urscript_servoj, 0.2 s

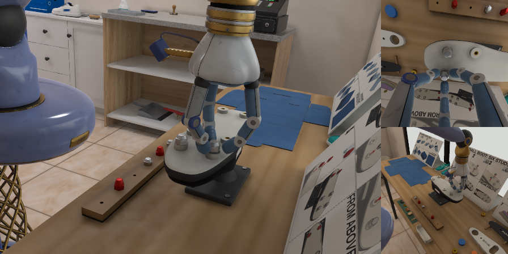R joints 1 34 -12 83 7 64 -81, 571 -87 153, -1 0 -100, 39 92 -1, 23, tips 0 -19 146, 17 10 147, -16 10 146. Torso joints 494. Base. Camera 703 -518 356, -34 86 -38, 91 40 8
servoj([0.0258, 0.5857, -0.2085, 1.4541, 0.1227, 1.1225, -1.4195])
rq_move(215)
set_thumb([0.000, -0.019, 0.146])
set_index([0.017, 0.010, 0.147])
set_middle([-0.016, 0.010, 0.146])
set_torso([0.494])
set_base([0.000, 0.000, 0.0000])

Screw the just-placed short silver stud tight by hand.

servoj([0.1065, 0.5828, -0.0909, 1.4519, 0.0556, 1.1205, -1.8671])
rq_move(214)
set_index([0.017, 0.010, 0.146])
set_base([0.000, 0.000, 0.0001])
